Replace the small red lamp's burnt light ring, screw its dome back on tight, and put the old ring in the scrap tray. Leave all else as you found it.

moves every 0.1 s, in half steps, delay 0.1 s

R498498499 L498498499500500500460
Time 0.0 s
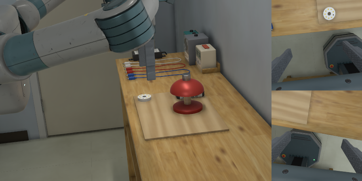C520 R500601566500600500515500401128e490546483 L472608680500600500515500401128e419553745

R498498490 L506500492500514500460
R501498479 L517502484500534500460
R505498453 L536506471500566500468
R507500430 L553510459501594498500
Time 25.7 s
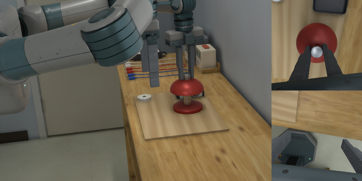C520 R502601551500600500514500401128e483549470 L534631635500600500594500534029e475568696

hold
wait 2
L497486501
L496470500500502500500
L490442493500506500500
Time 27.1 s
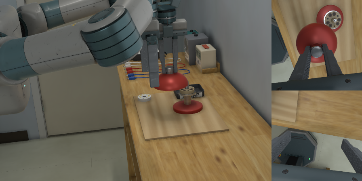C520 R502601551500600500514500401128e483549470 L516623617500600500600500494029e477564692

L461616466499540502500
L476610480500530500500
L488594492498520499500
L495564497
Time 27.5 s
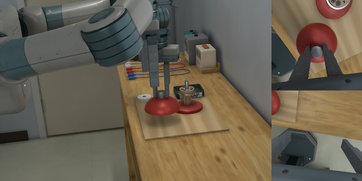C520 R502601551500600500514500401128e483549470 L510643611500600500596500471029e478576690

L497538501
L497516501500500500500
L499504502
hold
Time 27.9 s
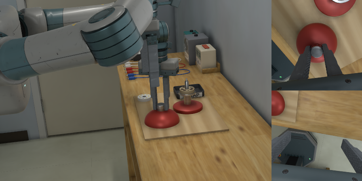C520 R502601551500600500515500401128e483549470 L509650611500600500595500468029e478579690

hold
L499500502500500500515
hold
hold
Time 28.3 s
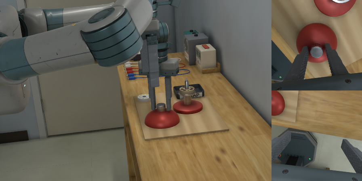C520 R502601551500600500514500401128e483549470 L510650611500600500595500468044e478579690

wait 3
L497486501
L499470502e502480496
L502442505e501460503
L511420514
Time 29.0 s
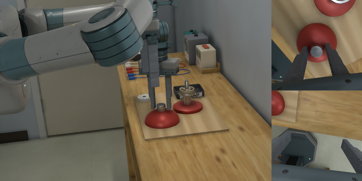C520 R502601551500600500515500401128e483548470 L510647611500600500595500468044e478576690

L530414534
L554416555
L573432575
L584448584500500500530
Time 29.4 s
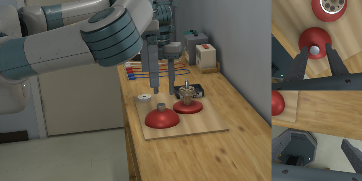C520 R502601551500600500514500401128e483549470 L516633617500600500595500468044e477568693

L585464587
L579478580
L561492562
L541502544
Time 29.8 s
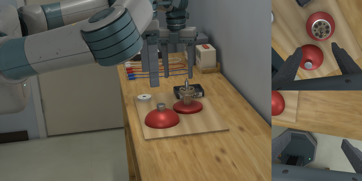C520 R502601551500600500514500401128e483549470 L530627631499600499595501468074e475567696

L520504523
hold
hold
hold
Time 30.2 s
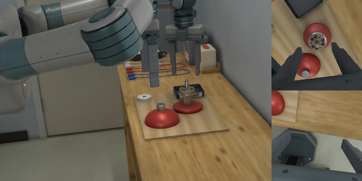C520 R502601551500600500515500401128e483549470 L534628635499600499595500468074e475567696

L498510499501500498495
L500522500
L500544500e504522495
L500556500e504530495
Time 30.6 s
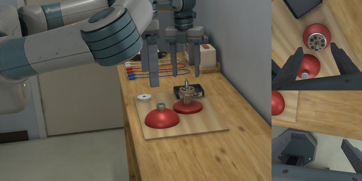C520 R502601551500600500514500401128e483549470 L535631635500600500595500468069e475569696

L497562501e504530495
L497558501
L497542501
L497528501
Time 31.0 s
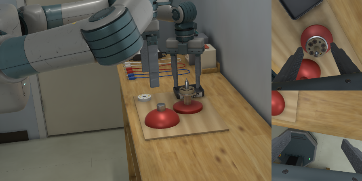C520 R502601551500600500514500401128e483548470 L535642635500600500595500468069e475574696

L497514501
hold
hold
L497498501500500500460
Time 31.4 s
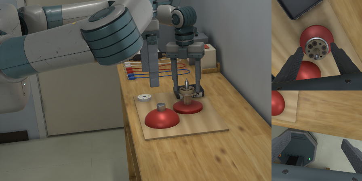C520 R502601551500600500514500401128e483548470 L535644635500600500595500468069e475575697

L497498501500500500460
L497498501500500500460
L498498499500500500490
L498498499500500500490
L498498499500500500490
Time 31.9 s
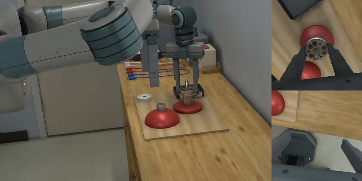C520 R502601551500600500514500401128e483548470 L535644635500600500595500468053e475575696

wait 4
L497488501
L497474501
L499452502
L499438502
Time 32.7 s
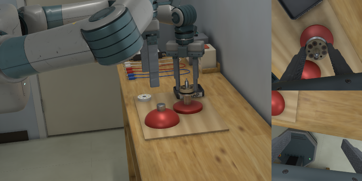C520 R502601551500600500514500401128e483548470 L535640635500600500595500468053e475573696

L496430503
L489434508
L468454529
L444480551e468490558
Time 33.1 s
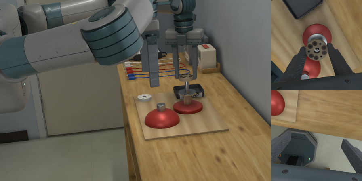C520 R502601551500600500515500401128e483548470 L533629636500600500595500468053e474568698

L424512570e452508581
L419536576e442518590
L421562573
L430580564
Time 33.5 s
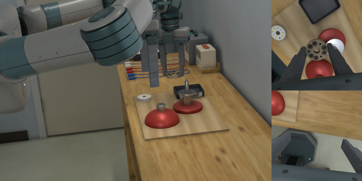C520 R502601551500600500514500401128e483549470 L520634649501600500595499468053e464570713

L445598549
L460608536
L477602520
L487584509
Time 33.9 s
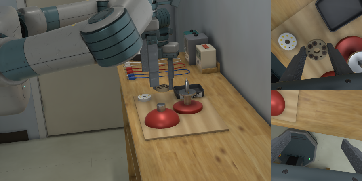C520 R502601551500600500514500401128e483549470 L513652656500600500595500468053e458580721

L495556502
L497536501500500500511
hold
hold
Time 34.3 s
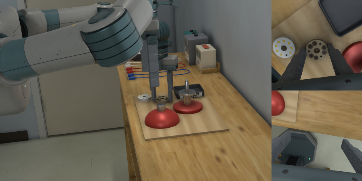C520 R502601551500600500514500401128e483549470 L512660656499600500595500468064e458585721

hold
L498498499
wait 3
L498484499
L495468502e498480504
L481452513e489470515
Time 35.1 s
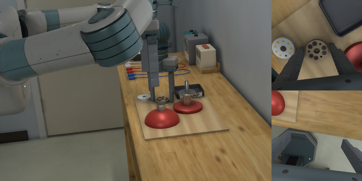C520 R502601551500600500514500401128e483549470 L512659656500600500595500468064e458584721

L458446527
L428452543
L412458553500500500514
L417472549500500500500
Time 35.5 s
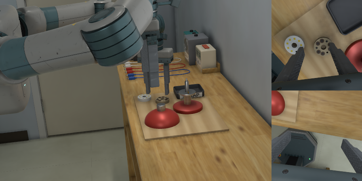C520 R502601551500600500515500401128e483549470 L505651661500600500595500468064e450579729

L438482537
L466492519
L485496508
hold
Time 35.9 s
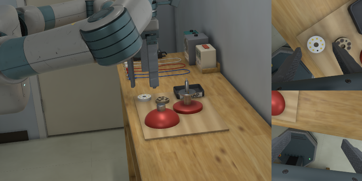C520 R502601552500600500514500401128e483549470 L495648667500600500595499468078e443578734

hold
hold
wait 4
L499500497
hold
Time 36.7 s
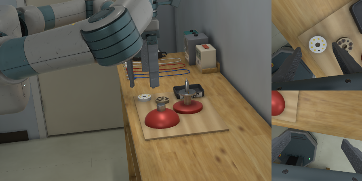C520 R502601552500600500515500401128e483549470 L495648667500600500595500468078e443578734

hold
hold
L500512500500510500491
L501526498500522500500
L501546498500530500500
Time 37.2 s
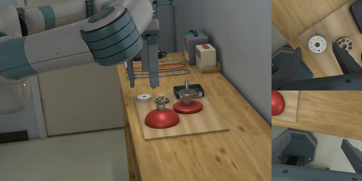C520 R502601552500600500514500401128e483549470 L495649667500600500594500466069e443579734

L499556497500532500500
L499552497500522500500
L499538497500512500500
hold
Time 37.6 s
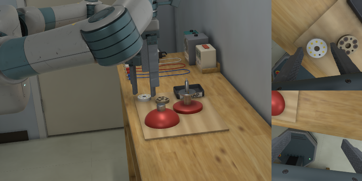C520 R502601552500600500514500401128e483549470 L495658666499600500587500451069e444583733

L498506499
hold
L497500501500500500460
L497498501500500500460e504496497
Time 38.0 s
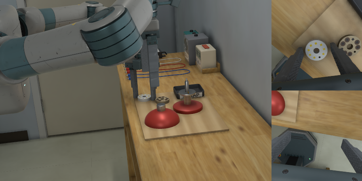C520 R502601552500600500514500401128e483549470 L495660666500600500587500450069e444584733

L498498499500500500460e503494499
L498498499501500498490
L498498499499500497490
L498498499500500500490
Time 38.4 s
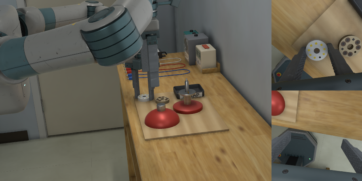C520 R502601552500600500514500401128e483549470 L495660666500600500587500450053e444583733

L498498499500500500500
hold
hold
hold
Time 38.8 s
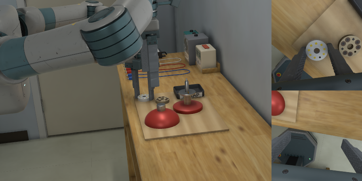C520 R502601552500600500514500401128e483549470 L495660666500600500587500450053e444583733

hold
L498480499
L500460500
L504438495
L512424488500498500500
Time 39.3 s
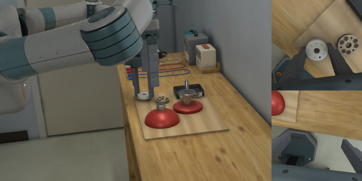C520 R502601552500600500514500401128e483549470 L495655666500600500587500450053e444581733

L538416467500492500500
L565412447500486500500
Re502502501 L588414427500480500500e586454422
L600416417500472500500e591452408
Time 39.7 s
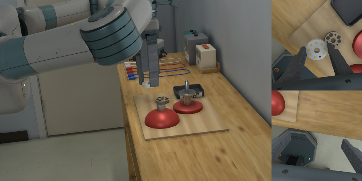C520 R502601552500600500514500401128e483549470 L505641659500600500590500456053e453574726

L606420413501466498500e589452398
L607426411501462498500
L607440411501464498500
L600456417499470497500
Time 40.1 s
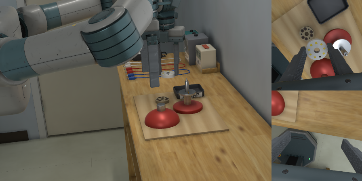C520 R502601551500600500514500401128e483549470 L524628644499600500597501476053e468566708

L577484437499478497500
L549508462499486497500
L523516484
hold
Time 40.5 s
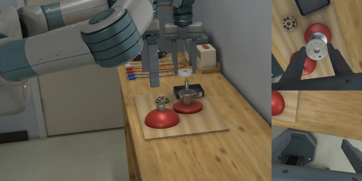C520 R502601551500600500515500401128e483549470 L535627635499600500599501486053e475566696

L499502502
hold
hold
L497510501
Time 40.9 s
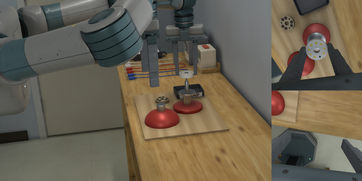C520 R502601551500600500515500401128e483549470 L535628635500600500599500486053e475566696

L497520501
L497530501
L497532501
L497538501
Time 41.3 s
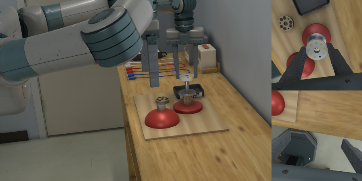C520 R502601551500600500514500401128e483549470 L535632635500600500599500486053e475569696

L497544501
L497546501
L497542501
L497532501
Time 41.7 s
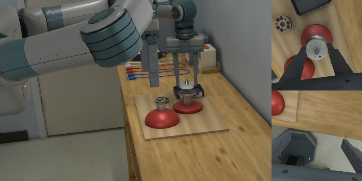C520 R502601551500600500514500401128e483549470 L535640635500600500599500486053e475574696

L498524499
L498514499
hold
hold
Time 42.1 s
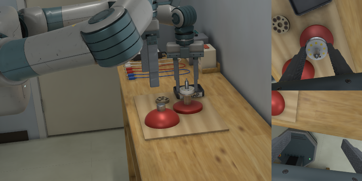C520 R502601551500600500515500401128e483549470 L535643635500600500599500486053e475575697

hold
L497500501502500501515
L497498501
hold
L499490502
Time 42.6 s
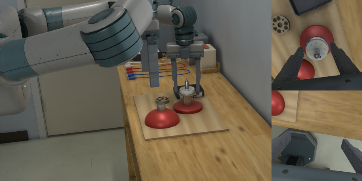C520 R502601551500600500514500401128e483549470 L535643635500600500599500486068e475575696

L497478501
L497460501
L498438499e499464497
L493426497
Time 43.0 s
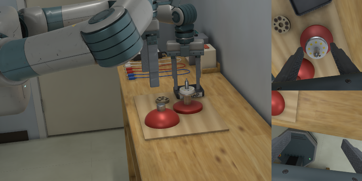C520 R502601551500600500514500401128e483549470 L535639635500600500599500486068e475572696

L476436480500504500500
L452460457500508500500
L425490431500514500500
L405512410500518500500
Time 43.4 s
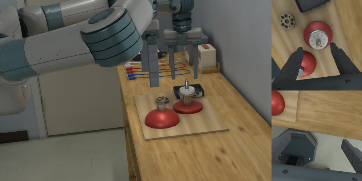C520 R502601551500600500514500401128e483549470 L530630631500600500599500483068e475567695

L397532404500522500500e513514473
L402542409499522502488
L425544431499516502500
L450536456499510502500
